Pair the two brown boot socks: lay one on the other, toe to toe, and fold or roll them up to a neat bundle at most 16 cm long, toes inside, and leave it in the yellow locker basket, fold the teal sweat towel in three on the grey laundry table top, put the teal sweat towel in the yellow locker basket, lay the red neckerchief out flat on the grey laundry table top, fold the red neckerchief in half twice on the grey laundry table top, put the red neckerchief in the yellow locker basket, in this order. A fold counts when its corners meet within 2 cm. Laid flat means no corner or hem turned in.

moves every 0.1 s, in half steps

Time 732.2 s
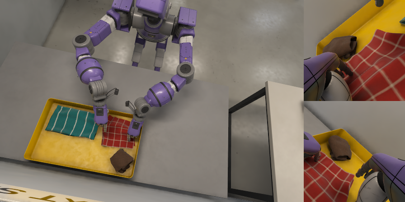C569 R463739307500600500504500400062t515494625i515600626m506544574r490541566e431703399 L499765298499600498528502596064t515508623i515401625m506457574r490460567e566704367

hold
hold
hold
hold
hold
Li501504501
hold
hold
hold
hold
hold
hold
Li500504501
hold
hold
hold
hold
hold
hold
hold
Lt501500500
hold
hold
hold
Lt501500500
hold
Lt502500500
hold
hold
hold
Lt502500500
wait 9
Li501503501
hold
hold
R500504500500492500500
R501506502500482500500 Li500503500
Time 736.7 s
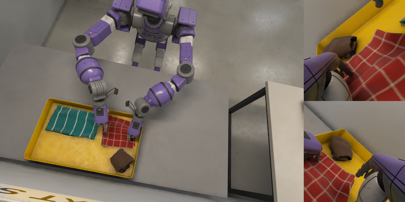C569 R463740308500600500508500400062t515494625i515600626m506544574r490541566e430703399 L499765298499600498528502596065t519508623i516401626m506457574r490460567e566704367

R499512507500468500500 L501512502i500502500
R498516510500454500500e488510508
R498518510500446500500
R501520511500442500500 Li500503501
R502522513500442500500 Li500504501
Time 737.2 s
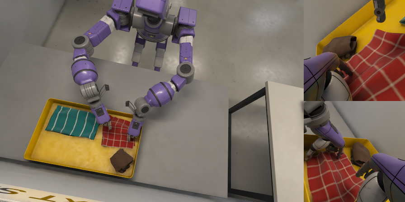C569 R463744310500600500551500414062t515494625i515600626m506544574r490541566e429707400 L499765298499600499528502596065t518508623i515400625m506457574r490460567e566704367

R500520513500442500500 Li500505501
R504520512500442500500
R509526509500442500500
R522532509500442500500 Li501506502
R534538510501442502500
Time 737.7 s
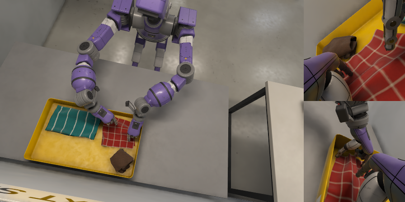C569 R465750313500600500585500447062t515494625i515599626m506544574r490541566e436711396 L499765298499600499528502596065t518509623i515401625m506457574r490460567e566704367

R542544508501446502500 Li501507502
R546550506501452502500
R539550502501468502500 Li501506501
R529546499 Li501505501
R513536498 Li500504501
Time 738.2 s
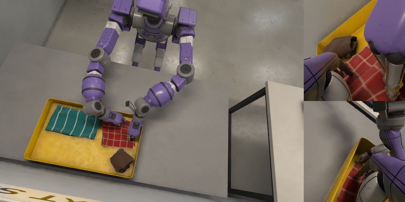C569 R476763315499600500598501479062t515494625i515599626m506544574r490541566e451714389 L499765298499600498528502596065t519509623i516402626m506457574r490460567e566704367

R504524498500500500500
R499514498
Rt500502500i500499500
R499506498t500507501i500494501m500500498r500500498 Li501504501
Rt500510502i500492502m500500497r500500497 Li501503501
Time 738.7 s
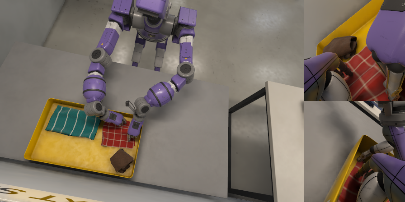C569 R476765315499600500598501479060t515495624i515597626m506544573r490541565e452716389 L499765298499600498528502596065t519509623i515401626m506457574r490460567e566704367

Rt500508501i500494501m500500497 Li501503500
Rt500505501i500497501m500500497r500500497 Li501502500
Ri500498500m500500497r500500497
Rt500505501i500498500m500500497
Ri500497500m500500497r500500497 Li500503501
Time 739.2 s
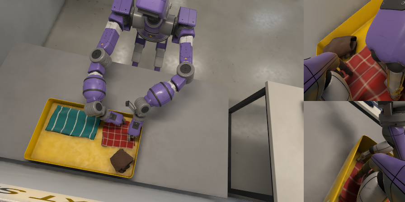C569 R476765315499600500598501479054t515499625i515593627m506544569r490541561e452715388 L499765299499600499528502596065t519509623i516400625m506457574r490460567e566704367

Rt500504500i500498500m500500497
Rt500501500i500501500m500500497r500501498 Li500504501
Rt500499500i500502500m500500499 Li500505501
Rm500500501r500501501
Ri500502499m500500503r500500502
Rt500499499m500500503r500499503 Li501505501
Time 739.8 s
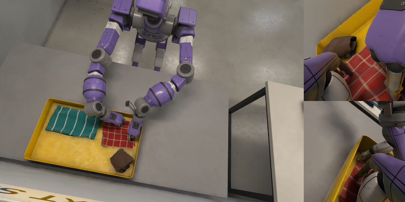C569 R476765315499600500598501479054t514499625i515594627m506544568r490541560e452715388 L499765299499600498528502596065t519509623i515401625m506457574r490460567e566704367

Rm500500503
Rr500500502 Li501506502
Rm500500502 Lt499499500
Rr500500502 Li501507502
Rt501500500m500500502
Li501506501
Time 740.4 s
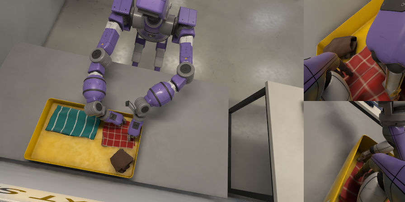C569 R476765315499600500598501479055t515499624i515595626m506544571r490541563e452716388 L499765298499600498528502596064t518508623i516402626m506457574r490460567e566704367

Li500505501
Rm500500501r500500501 Li500504501
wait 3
Li501503500
hold
Rm500500501 Li501502500
hold
